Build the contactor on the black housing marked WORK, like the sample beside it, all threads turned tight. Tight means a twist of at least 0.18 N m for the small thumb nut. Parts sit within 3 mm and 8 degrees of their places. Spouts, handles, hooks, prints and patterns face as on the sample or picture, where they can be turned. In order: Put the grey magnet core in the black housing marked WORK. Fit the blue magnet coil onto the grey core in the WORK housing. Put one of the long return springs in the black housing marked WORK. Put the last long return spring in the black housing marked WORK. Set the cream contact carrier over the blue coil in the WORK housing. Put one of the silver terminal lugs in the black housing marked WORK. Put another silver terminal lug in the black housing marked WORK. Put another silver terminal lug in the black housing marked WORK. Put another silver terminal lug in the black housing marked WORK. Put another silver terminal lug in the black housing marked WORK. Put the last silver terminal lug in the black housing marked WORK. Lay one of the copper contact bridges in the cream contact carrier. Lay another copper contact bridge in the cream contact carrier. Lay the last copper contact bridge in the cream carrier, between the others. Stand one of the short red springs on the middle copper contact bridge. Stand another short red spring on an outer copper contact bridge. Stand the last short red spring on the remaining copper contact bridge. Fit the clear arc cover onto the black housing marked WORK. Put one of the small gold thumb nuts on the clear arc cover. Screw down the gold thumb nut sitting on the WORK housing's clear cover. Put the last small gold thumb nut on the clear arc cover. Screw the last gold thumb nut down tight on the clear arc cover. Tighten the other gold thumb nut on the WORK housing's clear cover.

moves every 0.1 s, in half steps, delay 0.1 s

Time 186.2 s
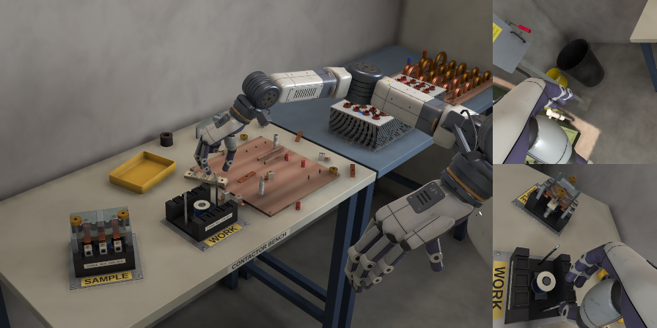C531 R491692565497600499403497474027t515526625i524568625m506568625r490540566l478539559e584656617 L555630400500600500599500517096t515512623i521394624m504394625r487393622l472396602e636633373

R588542566t500506499i500496500m500496499r500500498l500500499
R585552563t501509498i500494499m500495498r500500497l500500497
R579560560499500501500t500499500i500501500m500500501r500500501l500500501
R571560554t500494502i500503501m500503502r500500502
R551552539t499492502r500500502l500500502
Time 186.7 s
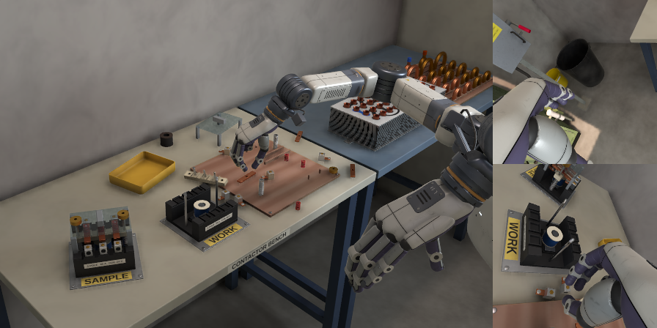C531 R512701580496600499403496474012t516535622i523562624m506563624r490540563l479539557e605662633 L555630400500600500599500517096t515512623i521394624m504394625r487393622l472396602e636633373

R532540525m500502500r500500501l500500501
R512522510
hold
R500500500
hold
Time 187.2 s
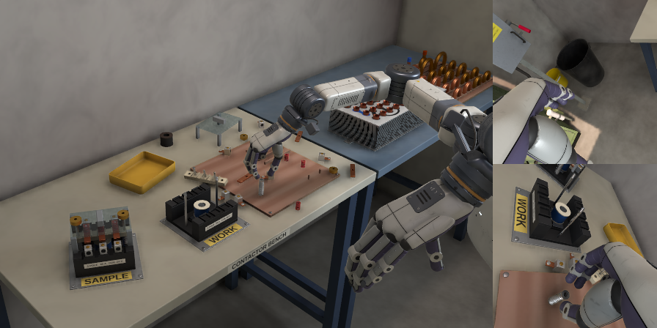C531 R519709586496600498403495474024t515527624i523566626m506567625r490540566l478539560e615664637 L555630400500600500599500517096t515512623i521394624m504394625r487393622l472396602e636633373

hold
R499512499501498501500t500503500i500498500m500499500
R497526500t501507498i500496499m500497499r500500497l500500498
R497534500t500503500i500499500m500499500r500500499l501500500
R499530501t500505499i500498499m500498499r500500498l501500499
R500520500t500499500i501500500m500500501r500500501l500500501
Rt500503499i500497499m500498499r500500499l500500499
